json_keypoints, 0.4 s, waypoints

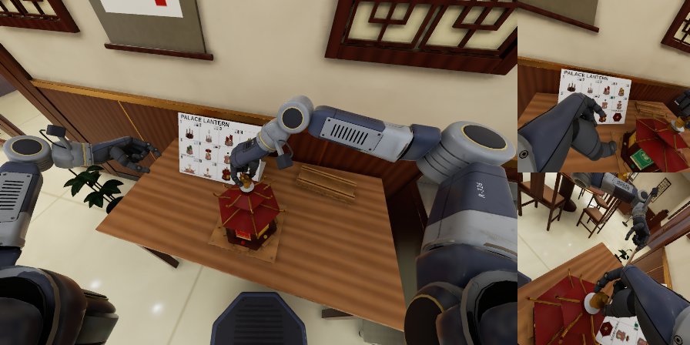R 435 41 318, 1 0 -100, 0 100 0, 5, tips -2 33 125, 31 61 125, 6 45 69, -10 41 62, -22 40 56. L 488 334 332, -11 -78 -61, -99 14 0, 33, tips 15 -14 124, 15 -80 125, 6 -43 74, -10 -40 66, -21 -39 59. Base. Camera 111 2 739, 64 0 -77, 1 -100 0
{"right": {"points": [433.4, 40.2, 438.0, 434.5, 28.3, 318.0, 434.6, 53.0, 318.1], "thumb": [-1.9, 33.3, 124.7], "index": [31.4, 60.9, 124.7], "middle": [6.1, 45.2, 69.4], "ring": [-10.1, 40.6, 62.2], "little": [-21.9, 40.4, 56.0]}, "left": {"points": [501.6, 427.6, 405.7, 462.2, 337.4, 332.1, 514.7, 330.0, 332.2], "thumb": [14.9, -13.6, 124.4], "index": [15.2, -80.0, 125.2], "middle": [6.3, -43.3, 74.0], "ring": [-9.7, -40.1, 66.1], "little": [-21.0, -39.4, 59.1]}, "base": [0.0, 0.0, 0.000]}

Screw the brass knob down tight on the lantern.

{"right": {"points": [433.2, 40.2, 438.1, 434.3, 30.7, 318.0, 434.4, 50.7, 318.1], "thumb": [11.1, 40.7, 123.7], "index": [24.3, 53.0, 122.2], "middle": [6.1, 45.2, 69.5], "ring": [-10.2, 40.6, 62.4], "little": [-21.2, 40.5, 55.1]}, "left": {"points": [501.4, 427.4, 405.9, 461.9, 337.3, 332.2, 514.7, 329.9, 332.3], "thumb": [14.7, -13.7, 124.4], "index": [15.2, -79.4, 125.2], "middle": [6.3, -43.7, 73.3], "little": [-20.8, -39.5, 59.3]}, "base": [-0.1, 0.0, 0.000]}
